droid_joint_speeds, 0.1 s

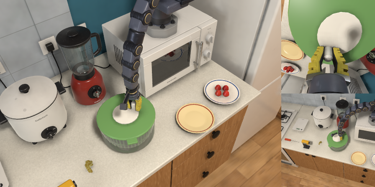R joints -78 30 32 15 0 10 164, 338 237 159, 0 0 -100, 50 -86 0, 15. Camera 697 859 992, -37 -58 -73, -80 59 -6

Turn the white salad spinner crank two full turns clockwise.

[-0.18, -0.04, 0.15, -0.02, -0.23, 0.04, 0.08, 0.38]
